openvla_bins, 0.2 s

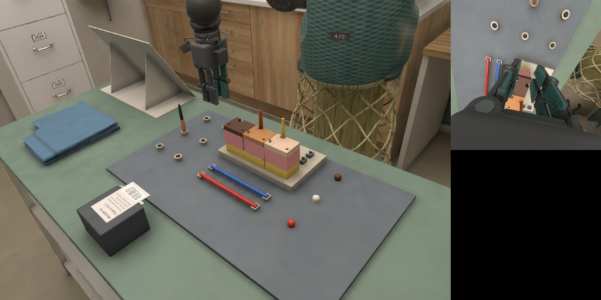R -26 -154 952, 11 81 58, 69 -48 54, 29. Base. Camera 618, -10 -81 -58

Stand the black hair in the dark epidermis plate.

100 122 149 128 128 128 66 128 128 128
